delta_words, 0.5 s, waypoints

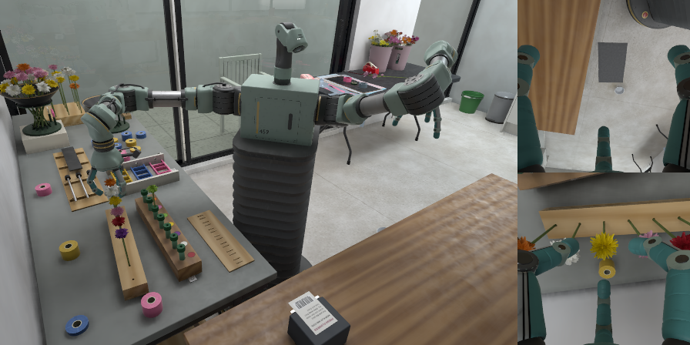R -449 637 934, 0 100 0, -11 0 -99, 63, tips 0 -40 147, 35 20 146, -34 20 147. L 588 453 1128, 0 100 0, -98 0 20, 142, tips 0 82 147, 71 -41 147, -71 -41 147. Base. Camera 858, 2 51 86, 100 -4 0

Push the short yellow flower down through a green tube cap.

R left 2 down 40 near 1 close 9t500505500i496498500m504497500 L right 0 B500500500
